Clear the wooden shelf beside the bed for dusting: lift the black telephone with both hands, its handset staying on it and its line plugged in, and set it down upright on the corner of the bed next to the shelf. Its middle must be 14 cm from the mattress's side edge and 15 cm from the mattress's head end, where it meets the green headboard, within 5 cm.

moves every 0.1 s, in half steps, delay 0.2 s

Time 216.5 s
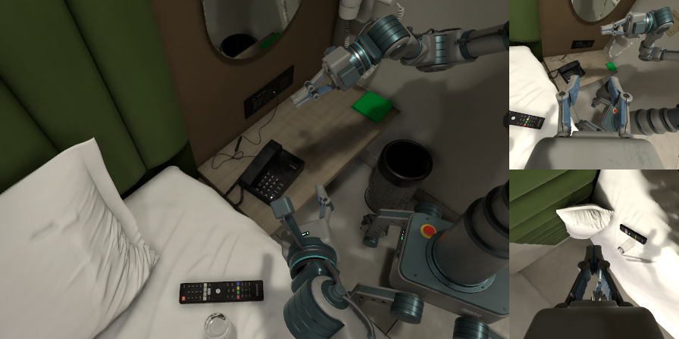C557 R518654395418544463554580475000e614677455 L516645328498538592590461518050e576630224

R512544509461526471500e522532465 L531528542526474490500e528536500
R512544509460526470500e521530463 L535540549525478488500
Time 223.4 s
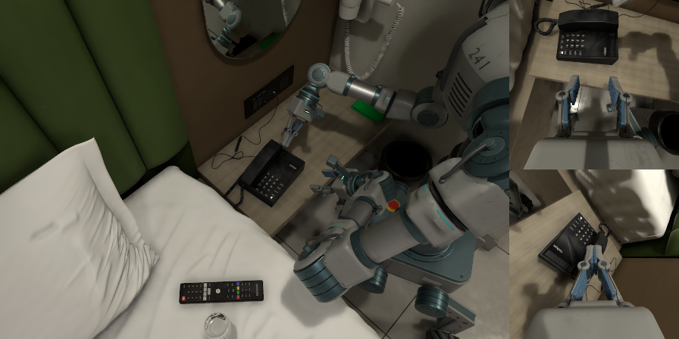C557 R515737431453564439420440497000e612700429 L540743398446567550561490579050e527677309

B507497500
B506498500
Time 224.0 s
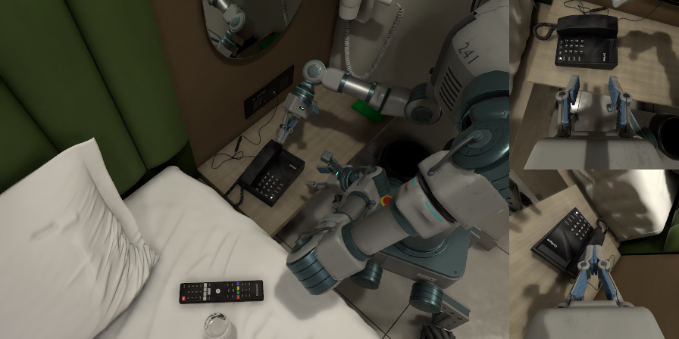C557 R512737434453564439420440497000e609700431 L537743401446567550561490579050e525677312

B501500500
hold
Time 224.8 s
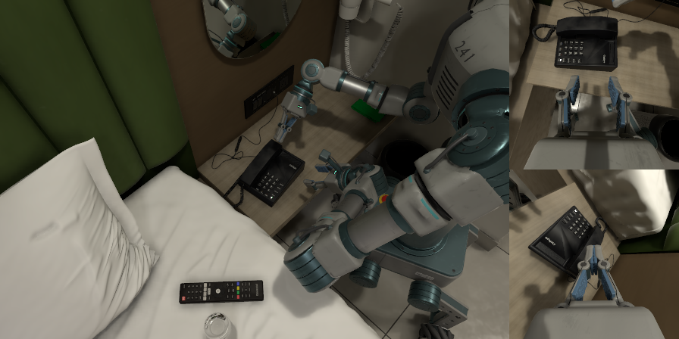C557 R511737435453564439420440497000e608700432 L536743402446567550561490579050e524677313

B503499500
B503499500
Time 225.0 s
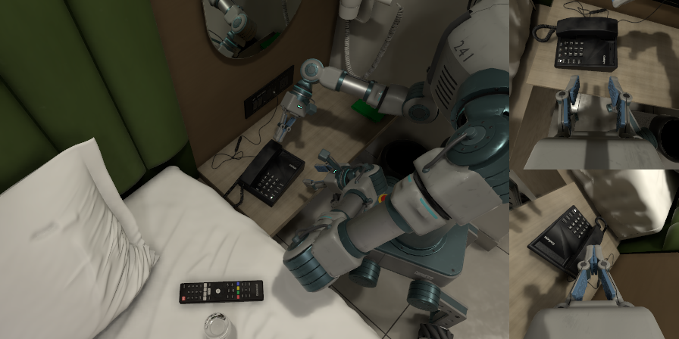C557 R510737435454564439420440497000e608700433 L535743402446567550561490579050e523677313

B503498500
B504498500
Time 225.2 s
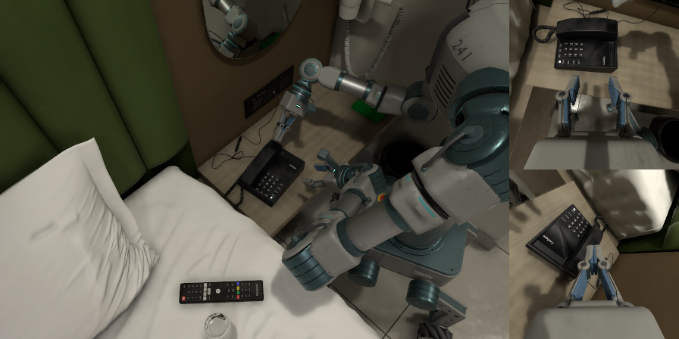C557 R509737435453564439420440497000e607700433 L535743403446567550561490579050e523677314

B505499500
B505499500
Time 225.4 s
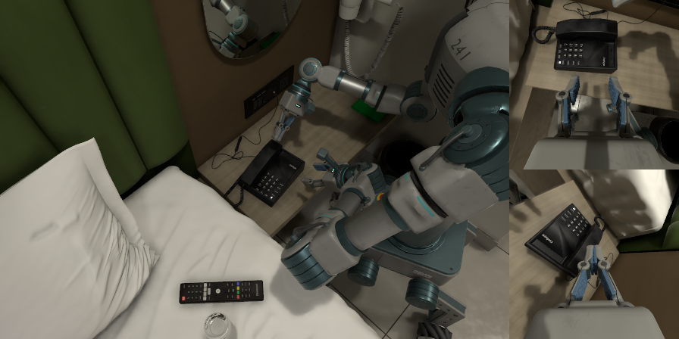C557 R509737436453564439420440497000e607700434 L534743403446567550561490579050e522677314

B505498500
B505498500
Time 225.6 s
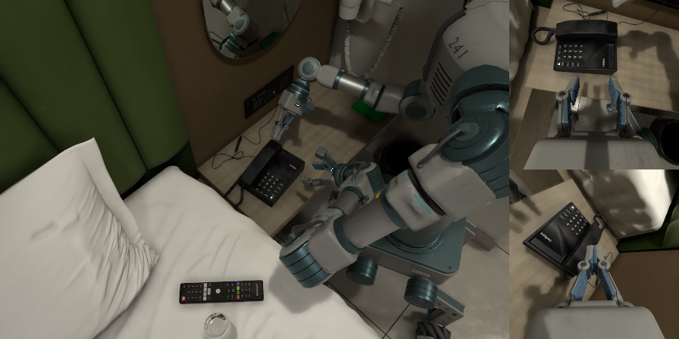C557 R508737437453564439420440497000e606700434 L533743404446567550561490579050e521677315

B505498500
B505498500
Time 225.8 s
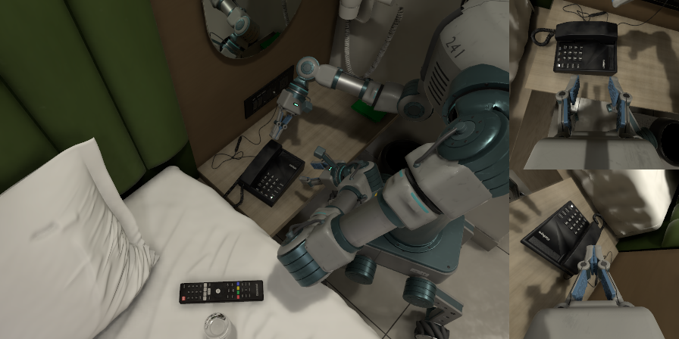C557 R507737437453564439420440497000e605700435 L532743405446567550561490579050e521677316

B505498500
B505498500
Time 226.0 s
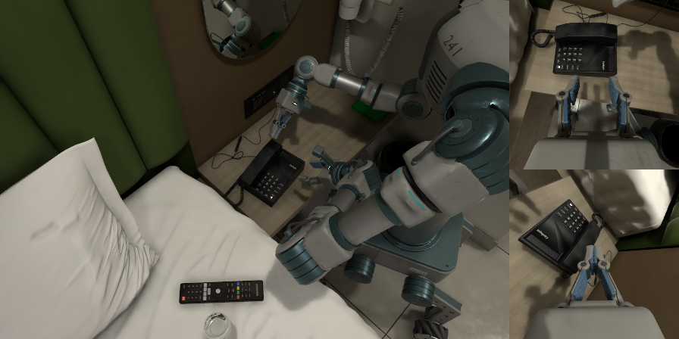C557 R506737438453564439420440497000e604700436 L532743406446567550561490579050e520677317

B505498500
B505498500
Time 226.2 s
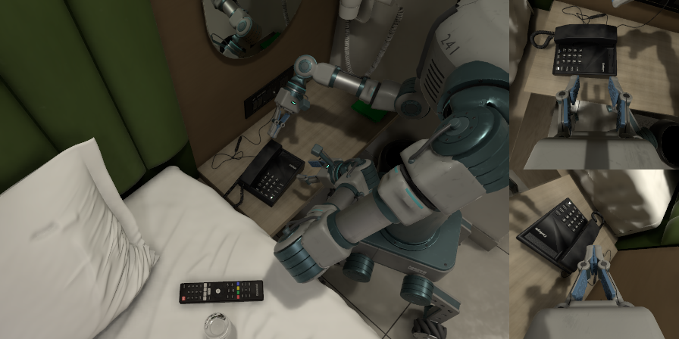C557 R505737439453564439420440497000e603700437 L530743407446567550561490579050e518677318

B504498500
B504498500
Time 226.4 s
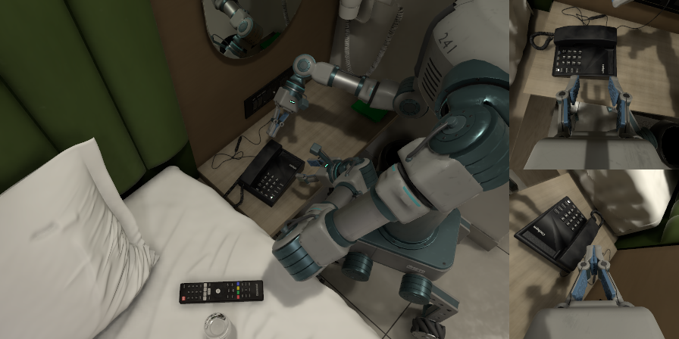C557 R505737440453564439420440497000e603700438 L530743407446567550561490579050e518677318

B504499500
B504499500
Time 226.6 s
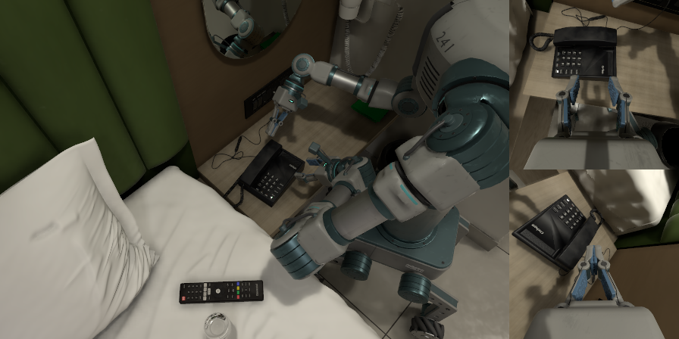C557 R504737441453564439420440497000e602700439 L529743408446567550561490579050e517677319

B504499500
B503499500
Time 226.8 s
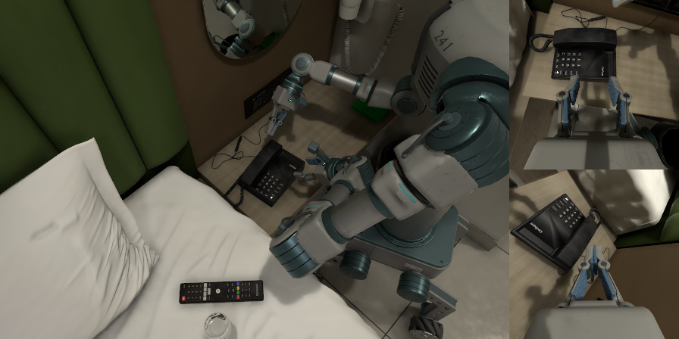C557 R503737441453564439420440497000e601700439 L529743409446567550561490579050e517677320

B502499500
B502499500
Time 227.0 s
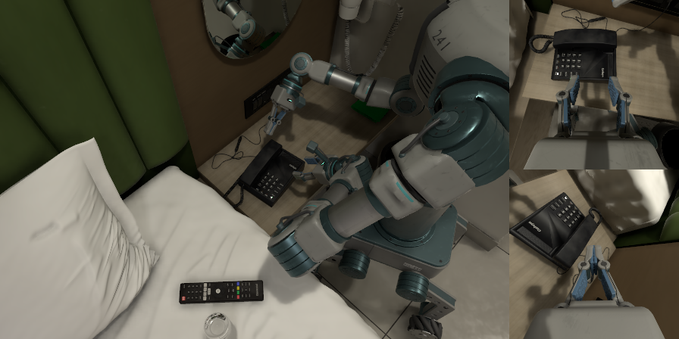C557 R503737442453564439420440497000e600700440 L528743409446567550561490579050e516677320

B502499500
hold
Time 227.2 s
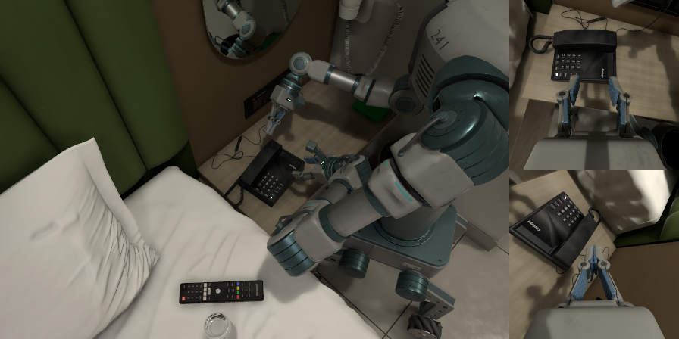C557 R502737442453564439420440497000e600700440 L528743409446567550561490579050e516677320

B501499500
hold
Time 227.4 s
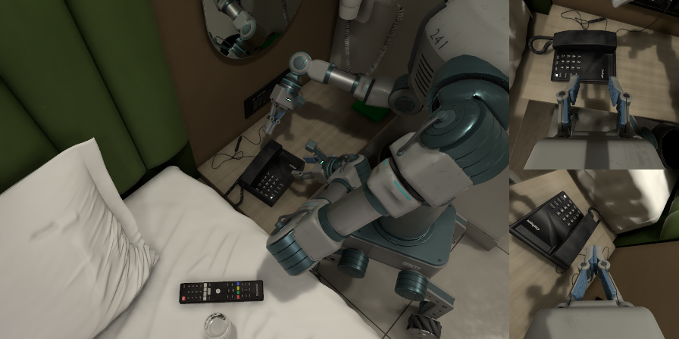C557 R502737442453564439420440497000e600700440 L527743410446567550561490579050e515677321

hold
hold
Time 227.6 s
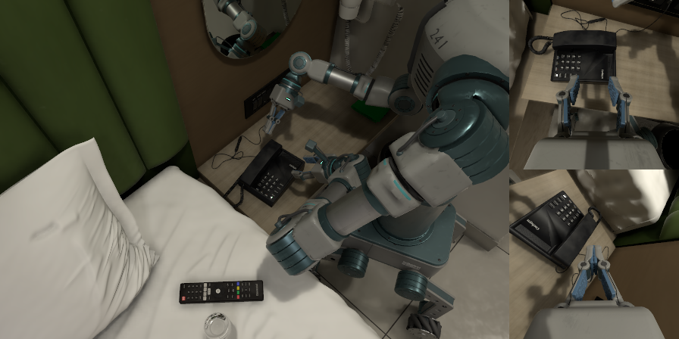C557 R502737443453564439420440497000e600700440 L527743410446567550561490579050e515677321

hold
hold
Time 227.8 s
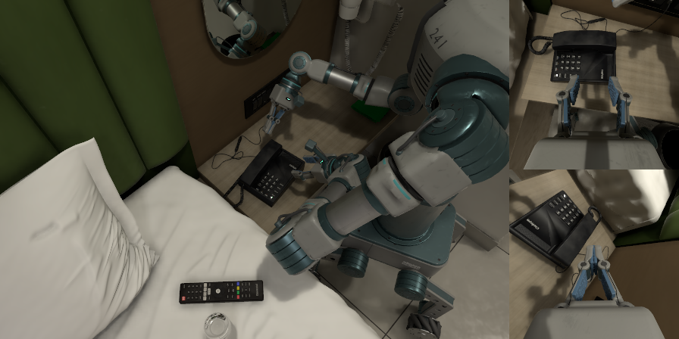C557 R502737443453564439420440497000e600700441 L527743410446567550561490579050e515677321

hold
hold
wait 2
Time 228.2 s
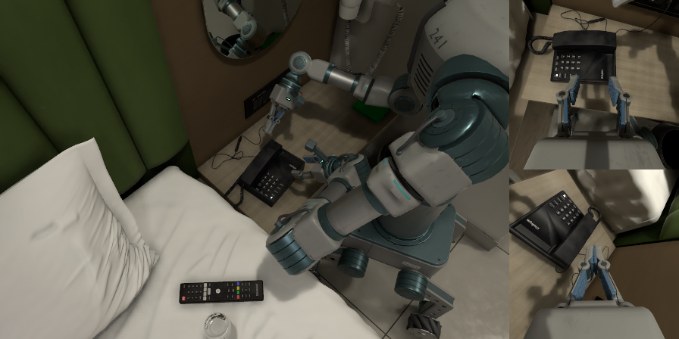C557 R502737443453564439420440497000e600700441 L527743410446567550561490579050e515677321

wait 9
B496502500
B492504500
B491505500
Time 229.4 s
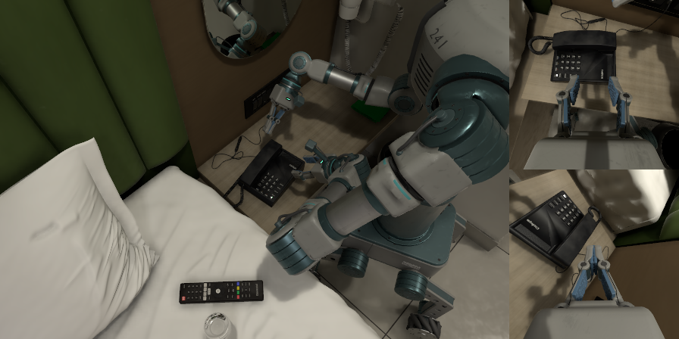C557 R502737443453564439420440497000e600700441 L527743410446567550561490579050e515677321

hold
hold
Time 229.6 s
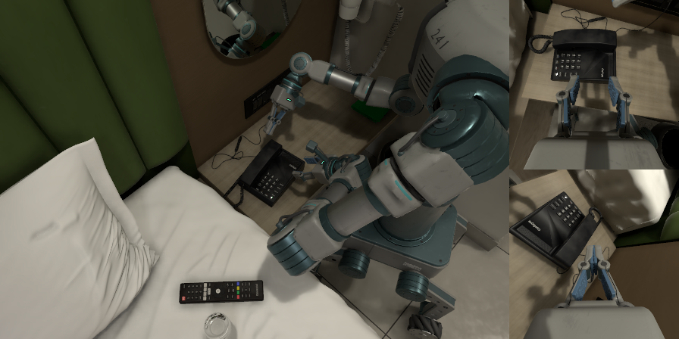C557 R503737442454564439420440497000e601700439 L528743409446567550560490579050e516677320

hold
hold
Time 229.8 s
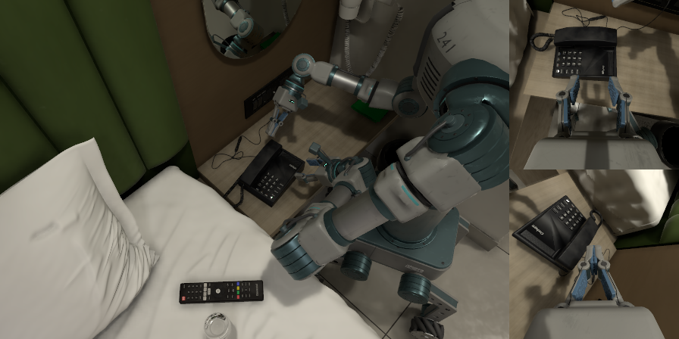C557 R504737440453564439420439497000e602700438 L529743407445567550561490579050e517677319

hold
hold
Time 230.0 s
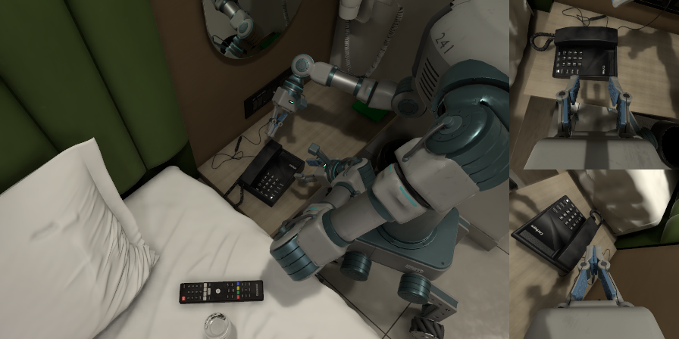C557 R504737440454564439420440497000e602700438 L529743407446567550561490579050e517677319

hold
R489512509505494504500 L501508502
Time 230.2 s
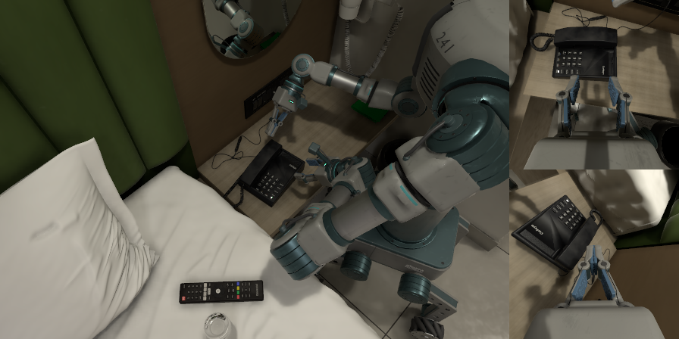C557 R504737440453564439420439497000e602700438 L529743408446567550561490579050e517677319

R479524516509488509500 L499518503
R476526514515484510500 L497526504
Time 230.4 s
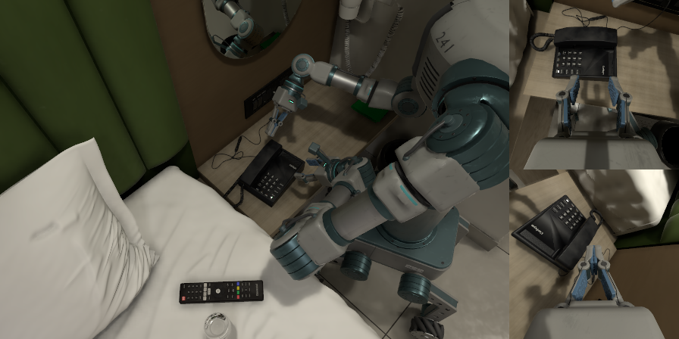C557 R504737440453564439420440497000e602700438 L529743408446567550561490579050e517677319

R476520507519480513500 L497530504
R478514501520476516500 L497532504
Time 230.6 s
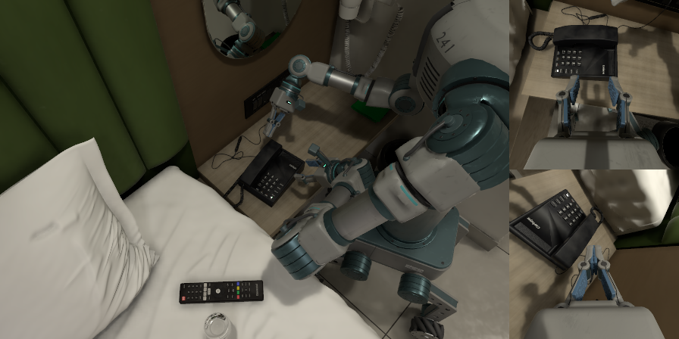C557 R502740442454565439422437491000e599699441 L529745408446567550561490579050e518678319

R483512498520474516500 L497532504
R485512497520476516500 L497532504
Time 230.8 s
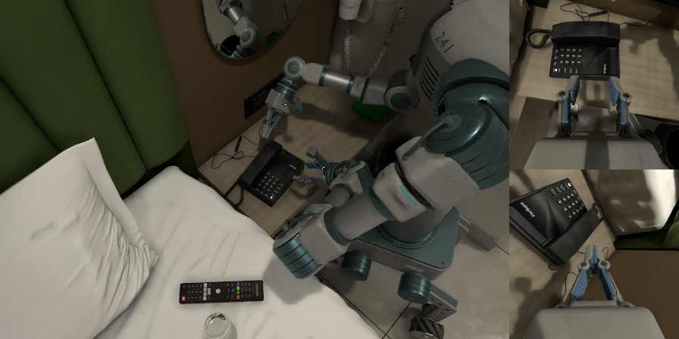C557 R498743443456567440428434479000e595698445 L528750408445567550560490579050e519680320

R485512497520476516500 L497530504
R484516495519474514500 L496530505
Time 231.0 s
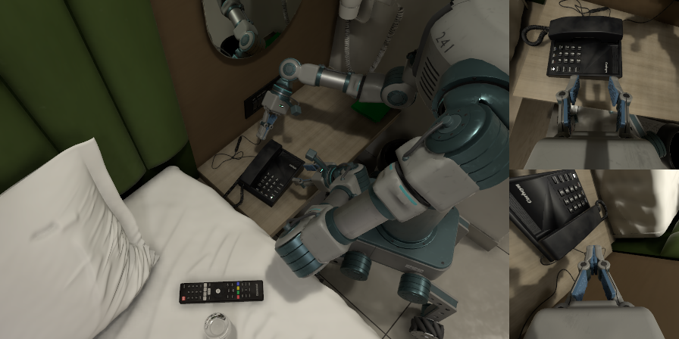C557 R497744442458569441433433470000e594698446 L528753409445567550561490579050e520680321

R484522495517474514500 L496532505
R485538494512476509500 L497532502
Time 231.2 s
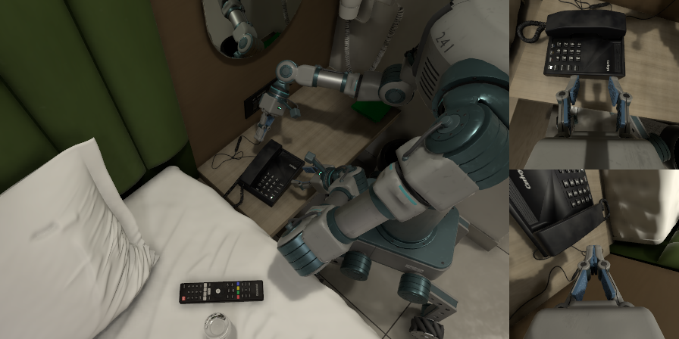C557 R495746442459571443440432459000e592697448 L527756409445567550560490579050e521681322

R491552491507478505500 L497530504
R493558492503486501500 L496526505
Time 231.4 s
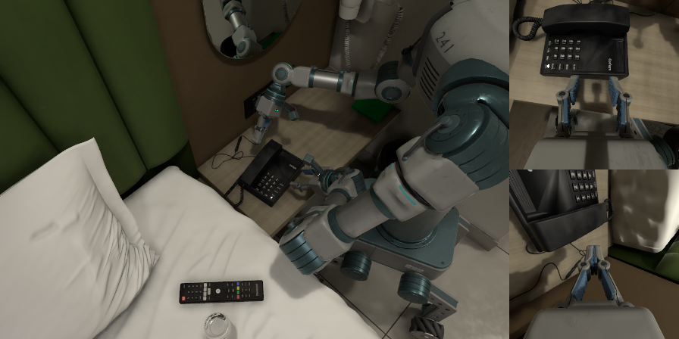C557 R493748442461573443448432449000e590696449 L527760410445567550560490579050e522682323

R499558494501494497500 L497524504e504506516
R503550498 L497520502e503504514
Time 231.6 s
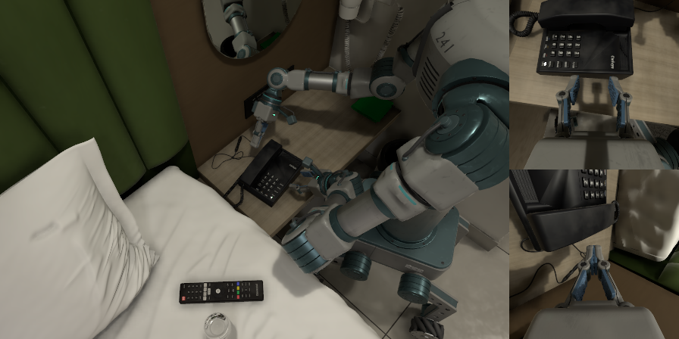C557 R491756440466574442455433442000e583693452 L526765410445567550560490579050e524684325

R504540500500500500500 L497514502e504504511
R502530499500500500500 L498510501
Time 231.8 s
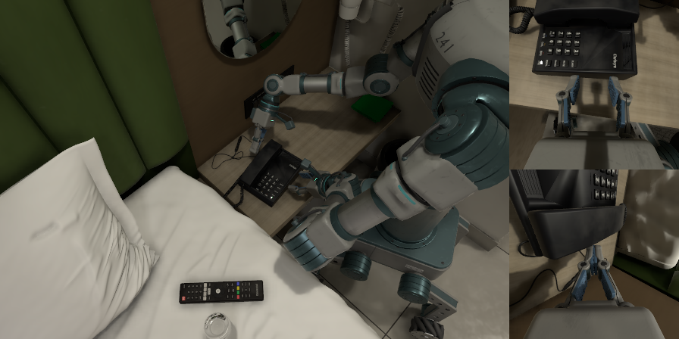C557 R491761440467574441455433441000e581692452 L526767411445567550560490579050e524684326

R500520500 L501506502
L500502500
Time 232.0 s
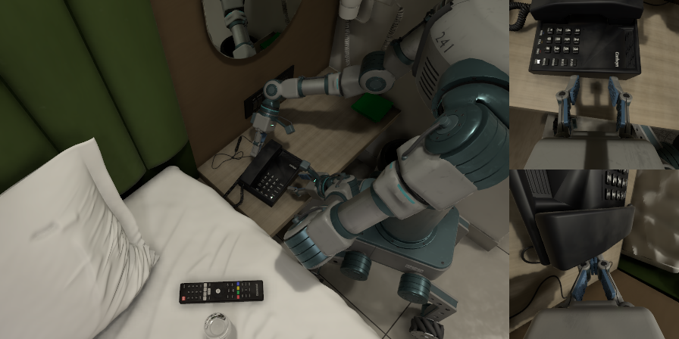C557 R491767440467574441455433441000e576689453 L525769411446567550561490579050e525685327

hold
R502496499
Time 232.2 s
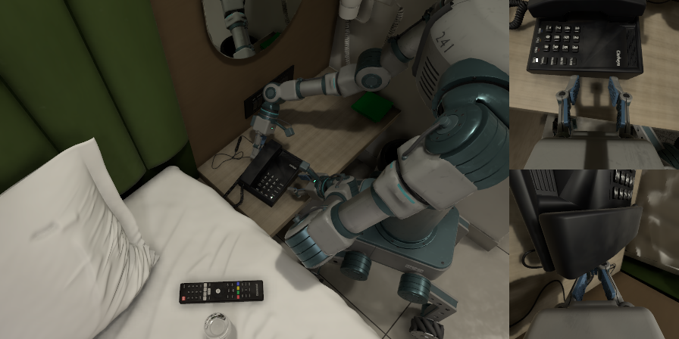C557 R491769440468574441455433441000e575688453 L525770411446567550561490579050e525685327

hold
hold
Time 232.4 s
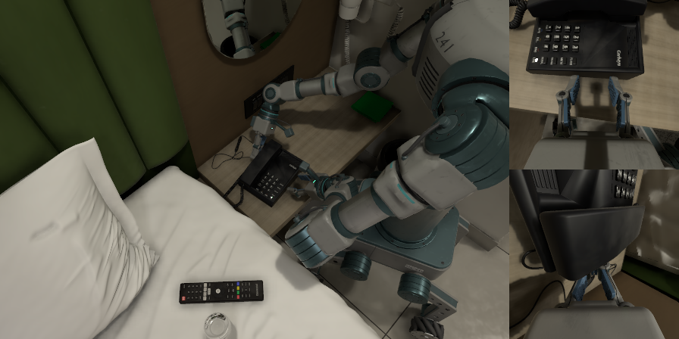C557 R491769440467574441455433441000e575688453 L525770411446567550561490579050e525685327

hold
hold
R504496500
